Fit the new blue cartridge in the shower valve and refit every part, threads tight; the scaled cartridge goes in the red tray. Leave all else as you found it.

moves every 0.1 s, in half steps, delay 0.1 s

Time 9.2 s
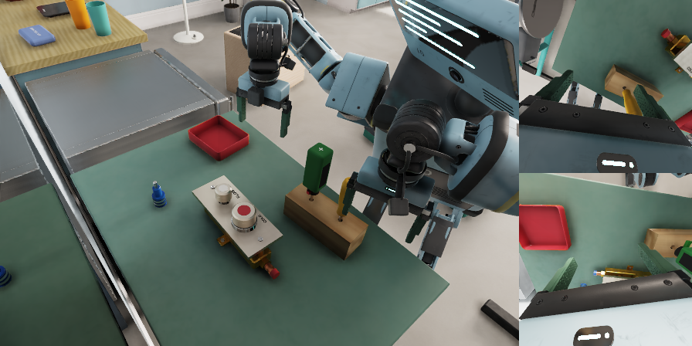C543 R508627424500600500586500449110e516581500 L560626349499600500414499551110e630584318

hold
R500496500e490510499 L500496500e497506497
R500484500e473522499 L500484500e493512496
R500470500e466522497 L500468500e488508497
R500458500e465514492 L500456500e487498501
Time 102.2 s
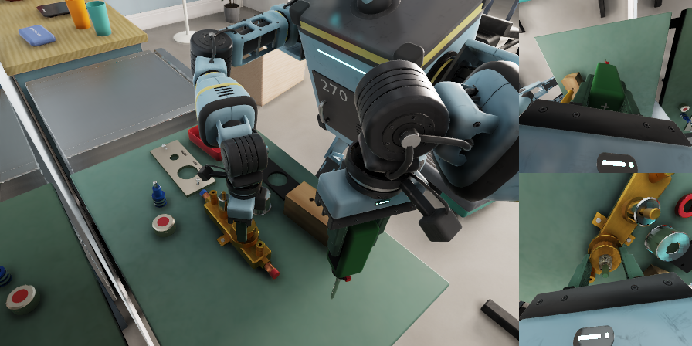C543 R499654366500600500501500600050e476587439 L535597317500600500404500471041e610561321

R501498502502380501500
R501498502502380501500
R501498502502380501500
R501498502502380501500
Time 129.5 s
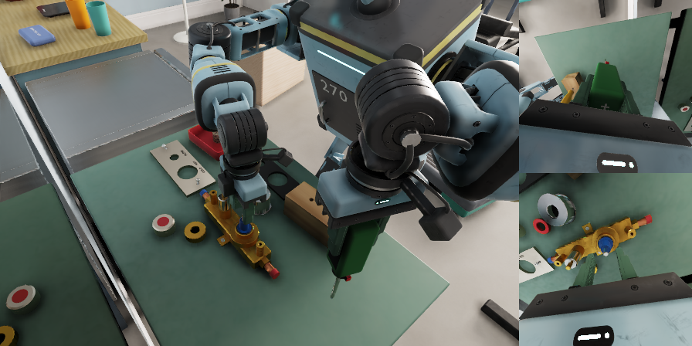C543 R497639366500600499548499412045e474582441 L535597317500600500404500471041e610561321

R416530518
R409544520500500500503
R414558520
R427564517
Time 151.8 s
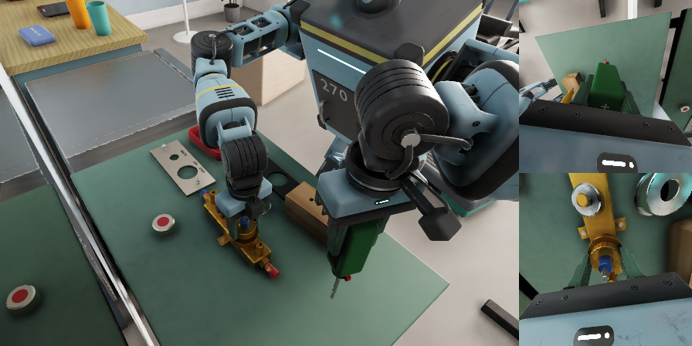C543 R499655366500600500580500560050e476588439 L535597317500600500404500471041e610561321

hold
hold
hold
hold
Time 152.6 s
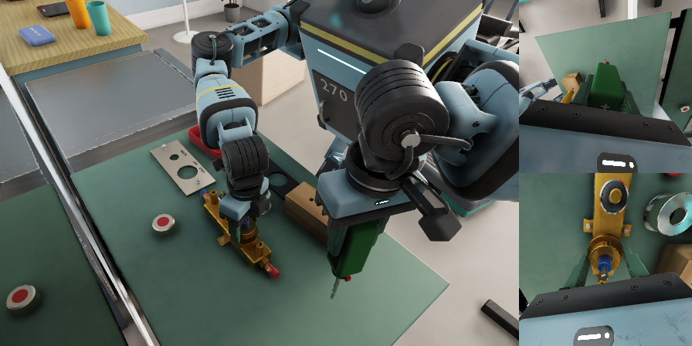C543 R499655366500600500534500594060e476589439 L535597317500600500404500471041e610561321

R500500500500382500500
R500500500500382500500
R500500500502382501500
R500500500502384501500
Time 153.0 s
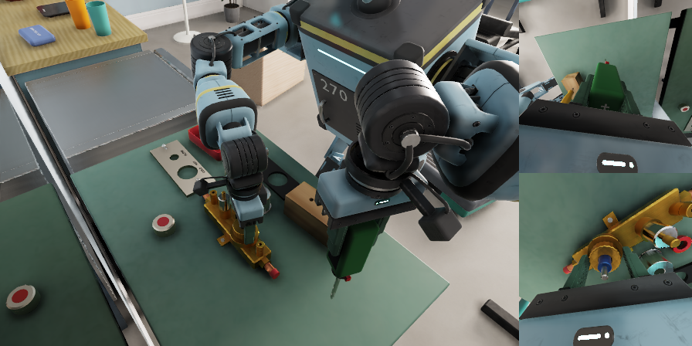C543 R498655366500600500457500591060e476589439 L535597317500600500404500471041e610561321

R502500501500384500500
R500500500501382498500
R498498499501382498500
R500500500500382500500
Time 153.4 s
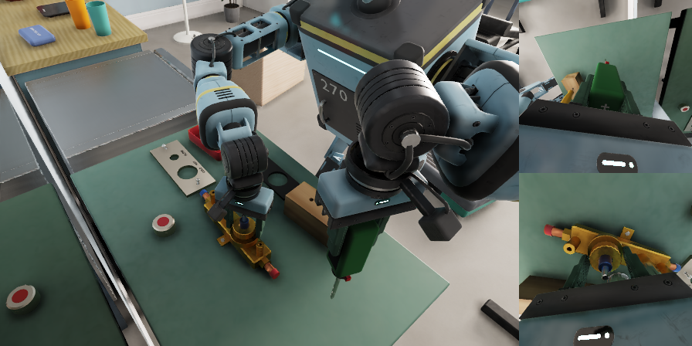C543 R499655366500600500401500513060e476590439 L535597317500600500404500471041e610561321

R499500502500382500500
R499500502502382501500
R500500500502384501500
R500500500500384500500
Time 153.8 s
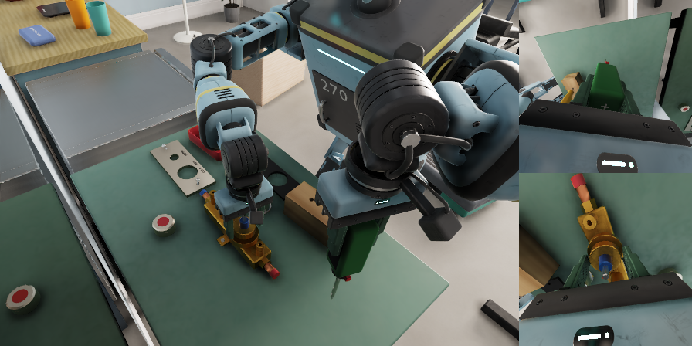C543 R498655366500600500427500431060e476590439 L535597317500600500404500471041e610561321

R500500500501382498500
R500500500502382499500
R502500501502382501500
R502500501500382500500
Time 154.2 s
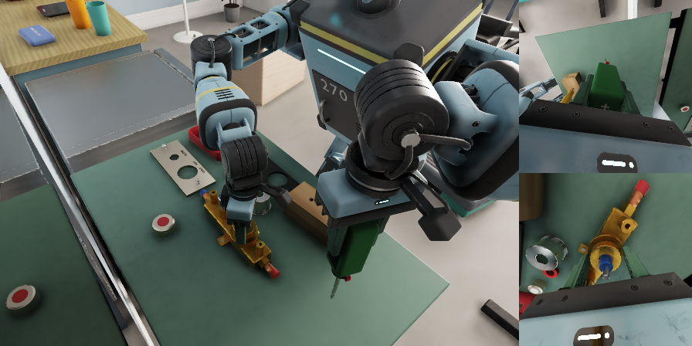C543 R499655366500600500508500400060e476590439 L535597317500600500404500471041e610561321

R500500500501382498500
R500500500502382499500
R500500500502382501500
R500500500500384500500
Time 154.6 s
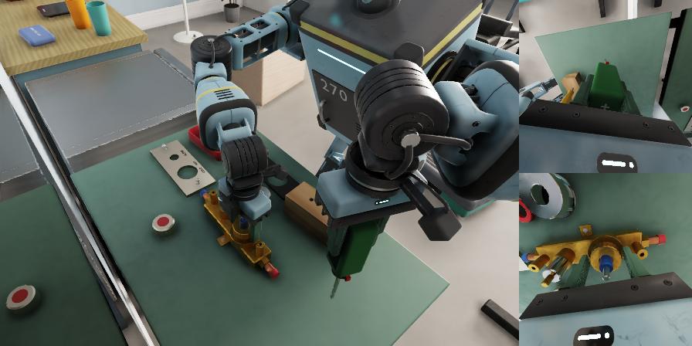C543 R499655366500600500583500444060e476591439 L535597317500600500404500471041e610561321

R500500500501384498500
R500500500502390499480
R500500500500432500500
R500500500500476500500
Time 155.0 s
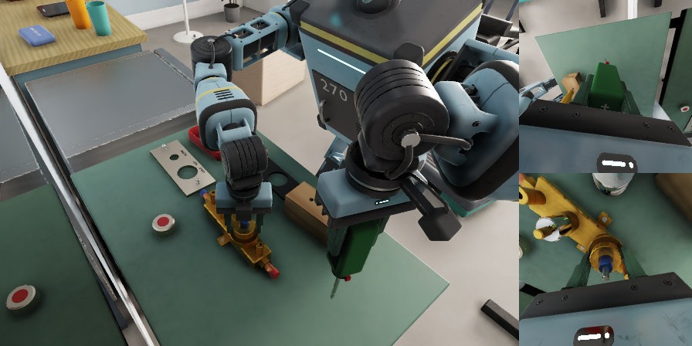C543 R499655366500600500599500510050e476591439 L535597317500600500404500471041e610561321

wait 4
R499500502
hold
hold
R499500502499550502500
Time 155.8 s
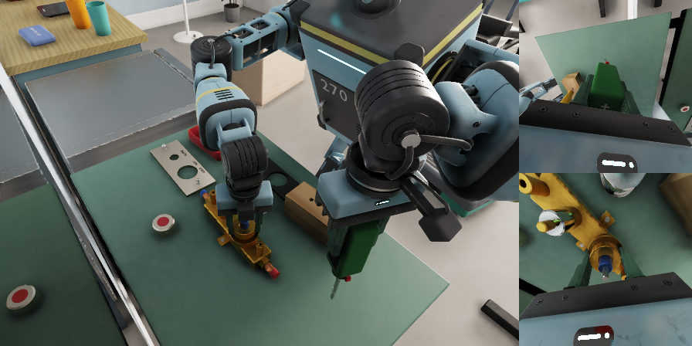C543 R499655366500600500599500515050e476591439 L535597317500600500404500471041e610561321

R499500502499600502500e501492498
R499500502499616502500
R499500502499618502500
R499500502499620502500
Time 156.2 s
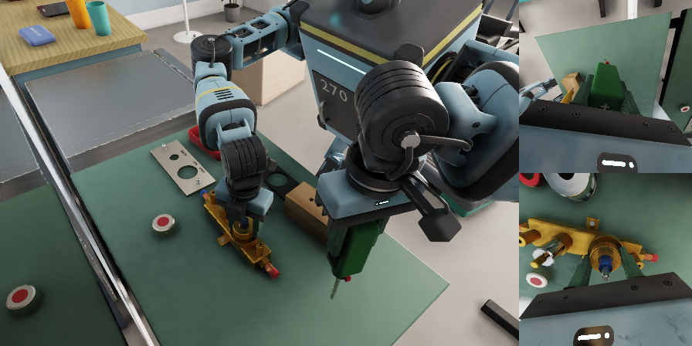C543 R499655366501600500579500439050e476590439 L535597317500600500404500471041e610561321

R498500501499620504500
R498500501499618504500
R498500501499618504500
R498500501499620504500
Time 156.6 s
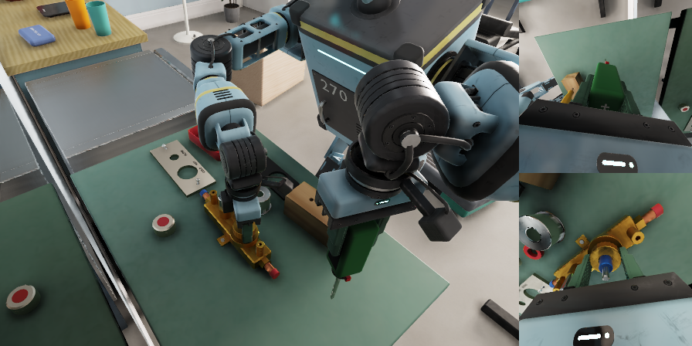C543 R499655366501600500513500401050e476591439 L535597317500600500404500471041e610561321

R498500501499618504500
R498500501501618504500
R498500501501618504500
R498500501501618504500e503490497
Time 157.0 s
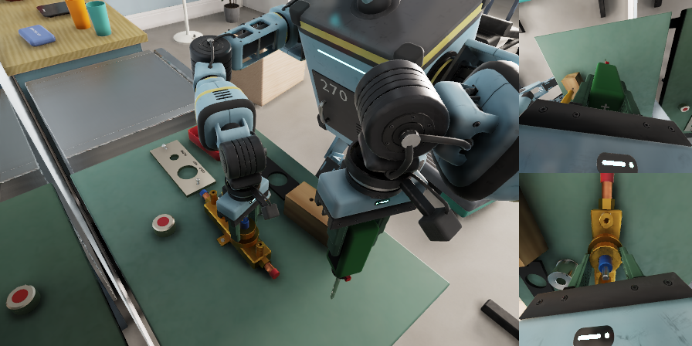C543 R499655366502600499431501428050e476591439 L535597317500600500404500471041e610561321

R499500504501618504500
R499500504501618504500
R499500504501618502500
R499500502503618503500
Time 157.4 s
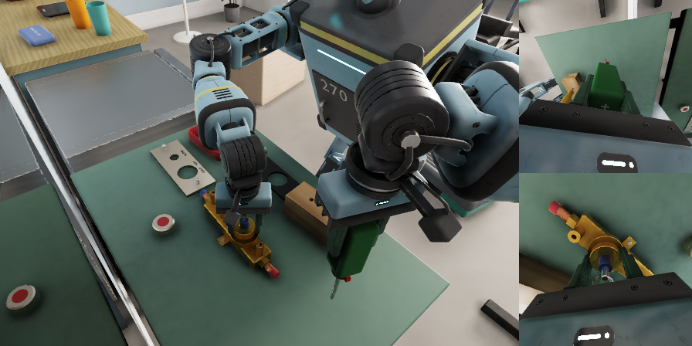C543 R499655366501600499402501519050e476590440 L535597317500600500404500471041e610561321

R499500502503618503500
R499500502501618502500
R499500504501618502500
R499500504502618501500
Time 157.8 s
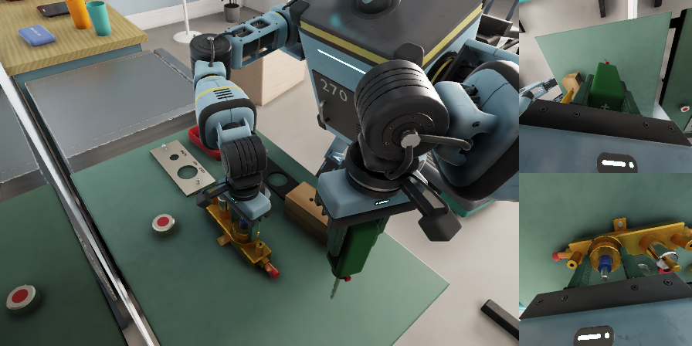C543 R499655366501600499444501583050e476590439 L535597317500600500404500471041e610561321

R499500502502618501500e504492495
R499500502502618501500
R499500502502618501500
R499500502500618500500
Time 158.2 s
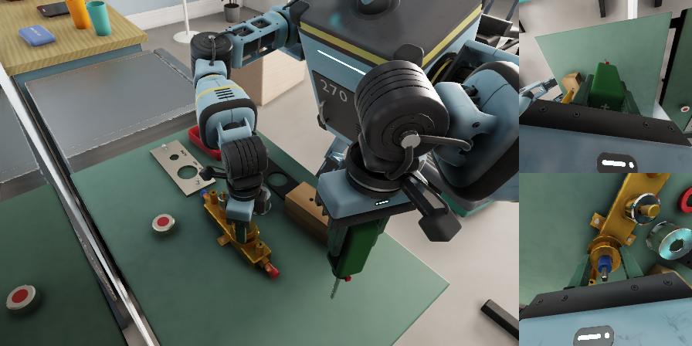C543 R499656366500600499539501592050e476589439 L535597317500600500404500471041e610561321

R499500502500610500500
R499500502500568500500
R499500502500524500510
hold
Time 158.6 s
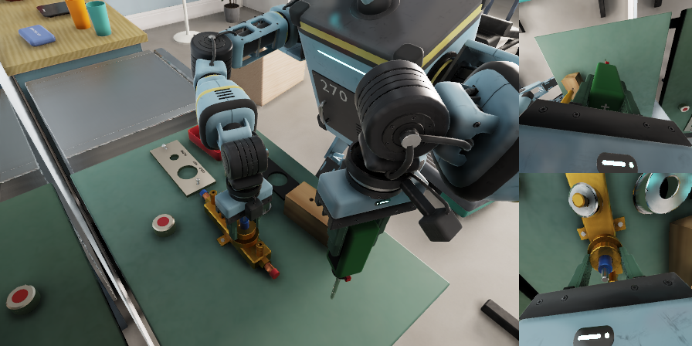C543 R499656366500600500580500560051e476589439 L535597317500600500404500471041e610561321

R500500500500500500500
hold
hold
hold
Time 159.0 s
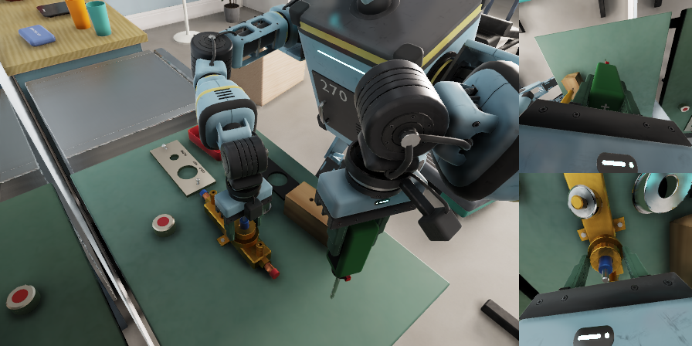C543 R498656366500600500581500559060e476589439 L535597317500600500404500471041e610561321

R499498502500454500500
R499498502500408500500
R500500500500392500500
R500502500502392499500
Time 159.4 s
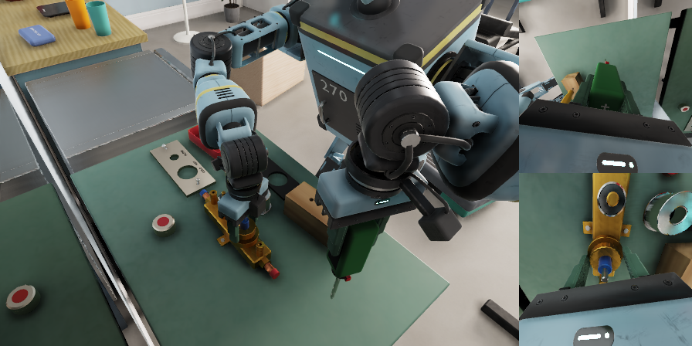C543 R498655366500600500547500588060e476589439 L535597317500600500404500471041e610561321

R500500500502392499500
R502500501500392500500
R500500500500392500500
R500500500500392500500
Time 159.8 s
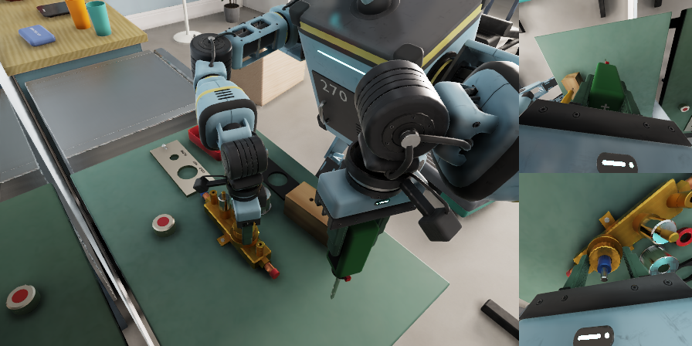C543 R498656366500600500468500595060e476590439 L535597317500600500404500471041e610561321

R500498500500392500500
R500498500502392501500
R500500500502392501500
R500500500501392498500
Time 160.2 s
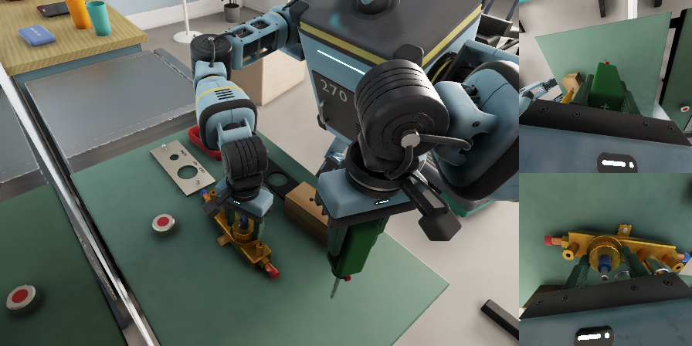C543 R498655366500600500409499541060e476590439 L535597317500600500404500471041e610561321

R500500500501390498500
R500500500500390500500
R500500500500392500500
R499500502502392501500
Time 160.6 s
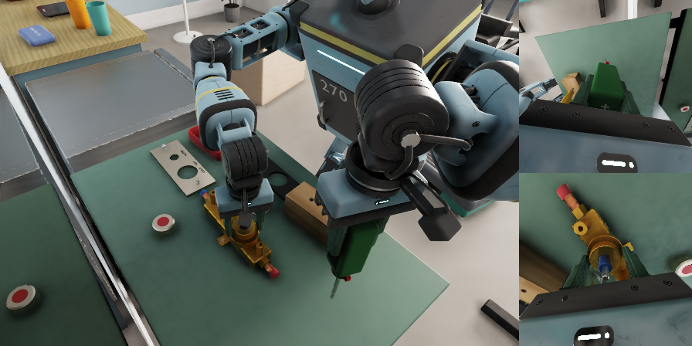C543 R498655366500600500412500452060e476591439 L535597317500600500404500471041e610561321

R499500502502392501500
R500500500501392498500
R500500500501392498500
R500500500500392500500
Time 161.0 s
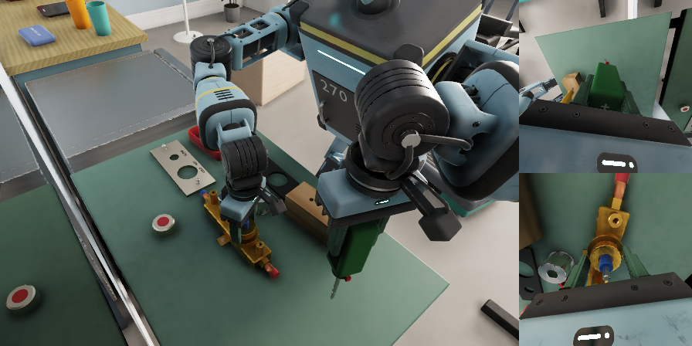C543 R498656366500600500475500403060e476591439 L535597317500600500404500471041e610561321

R500500500502392501500
R500500500502392501500
R502500501501392498500
R502500501501398498481
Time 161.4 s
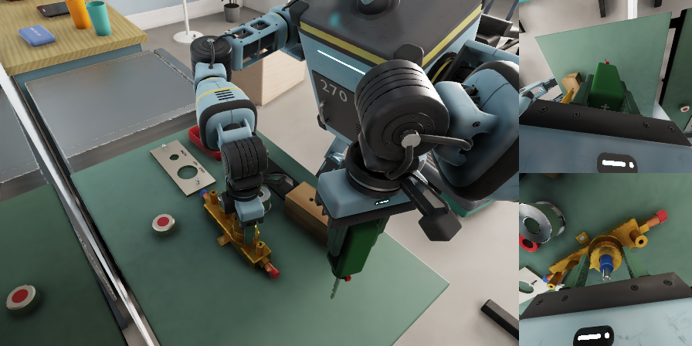C543 R498656366500600500554500416060e476591439 L535597317500600500404500471041e610561321

R500500500500436500500
hold
hold
hold
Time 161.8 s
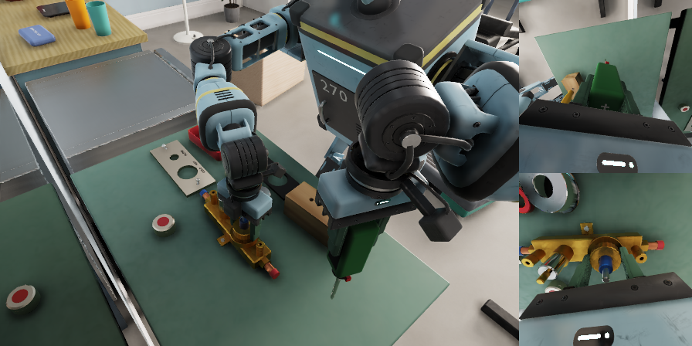C543 R499656366500600500575499434050e476591439 L535597317500600500404500471041e610561321

hold
R498500501502540501500e502492499
R498500501500580500500
R498500501499596502500
R498500501499598502500
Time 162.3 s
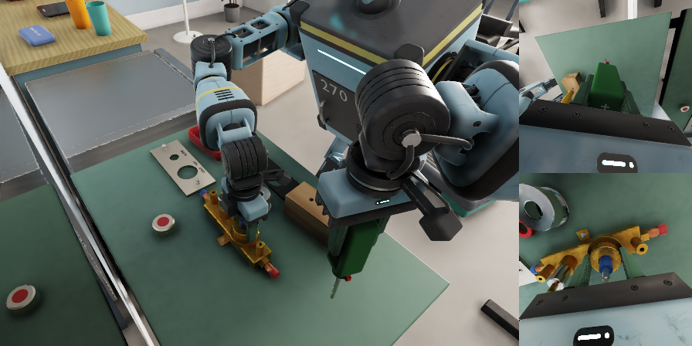C543 R499656366500600500546500411050e476590439 L535597317500600500404500471041e610561321

R498500501499596502500
R498500501499596502500
R498500501499596502500
R498500501499598502500
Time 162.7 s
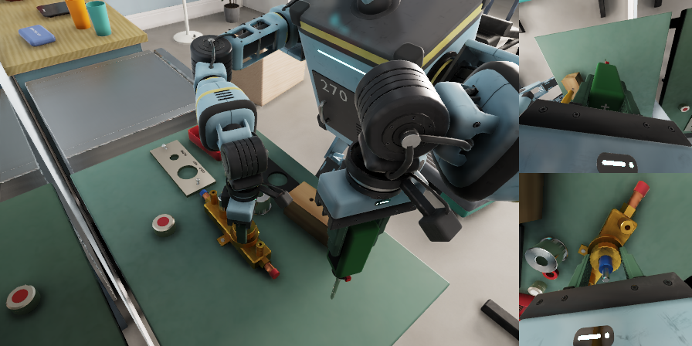C543 R499656366501600500476500403050e476591439 L535597317500600500404500471041e610561321

R497500503499598502500
R497500503499592502500
R497500503499572502500
R497500503499550502500
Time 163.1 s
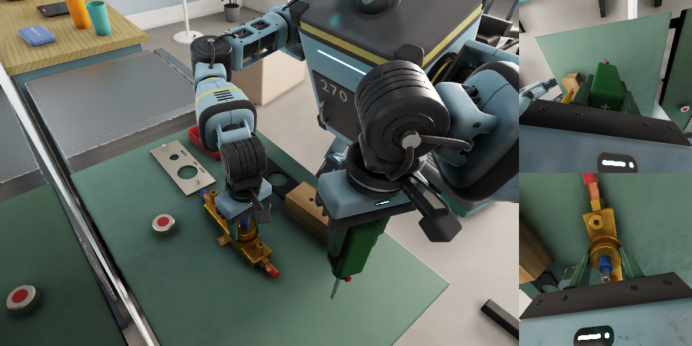C543 R499656365501600500420501440050e476591439 L535597317500600500404500471041e610561321

R497500503499540502500
R497500503499538502500
R499500504499536502500
R499500504499536502500e500490500
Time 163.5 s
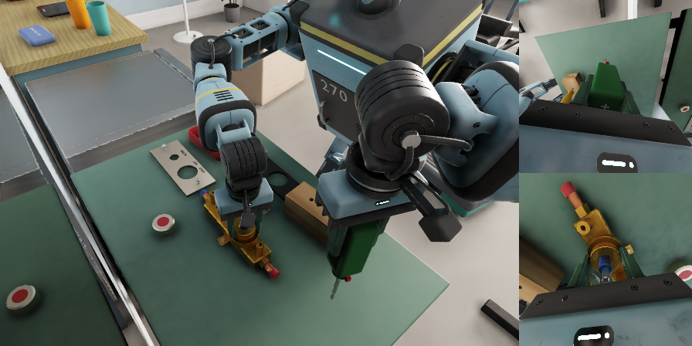C543 R499656365501600500406501467050e476591439 L535597317500600500404500471041e610561321

R499500504499536502500
R499500504499538502500
R499500504499538502500
R499500504501536502500
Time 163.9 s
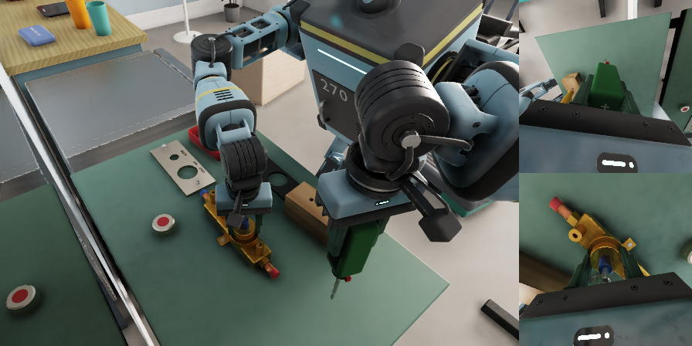C543 R499656365501600500400501494050e476590439 L535597317500600500404500471041e610561321

R499500504501536502500
R499500504501538502500
R499500504501540502500
R499500502499542502500
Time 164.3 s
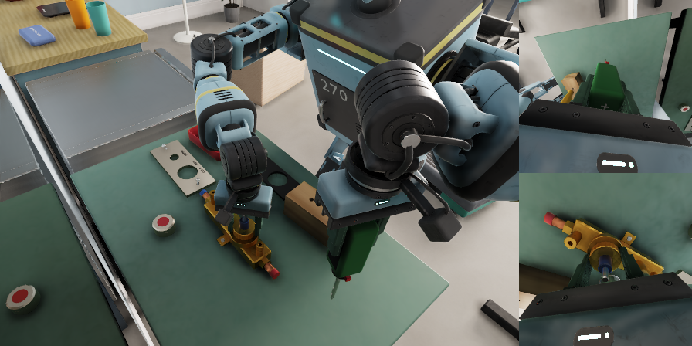C543 R499656366501600500402501519050e476590439 L535597317500600500404500471041e610561321

R498500499499534502500
R500500500500498500500
hold
hold
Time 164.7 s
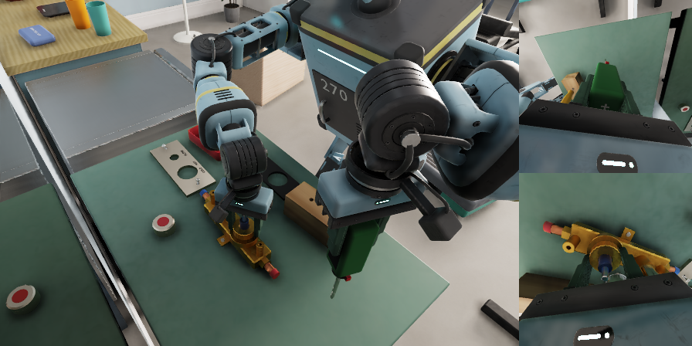C543 R499656366501600500405501530050e476590439 L535597317500600500404500471041e610561321

hold
hold
R500500500499500502500
R498500499499508502500
hold
hold
R498500499499508502513
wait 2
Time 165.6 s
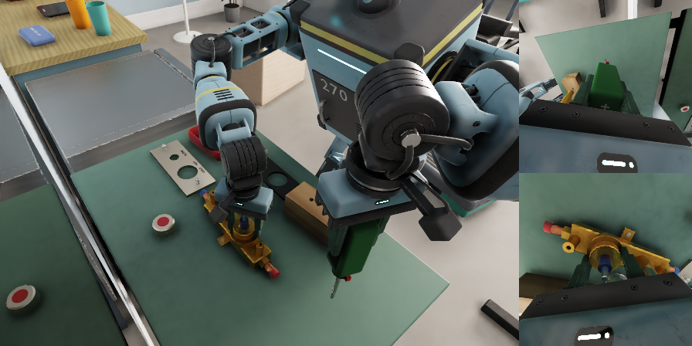C543 R498656366501600500405501531060e476590439 L535597317500600500404500471041e610561321

hold
R502496501
R502478501
R500454500
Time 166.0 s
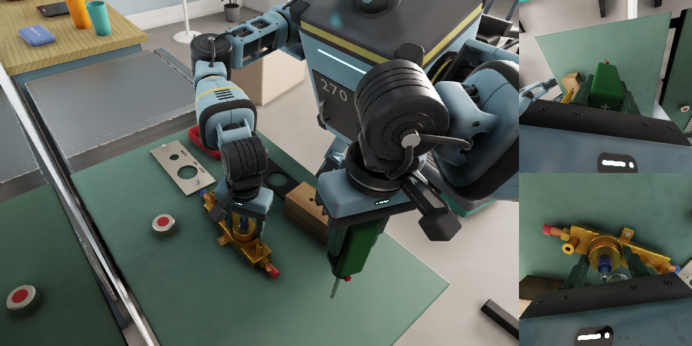C543 R499656366500600500406500533063e476590439 L535597317500600500404500471041e610561321

R500432500
R499422502
R499436512500492500500
R498458529500480500496
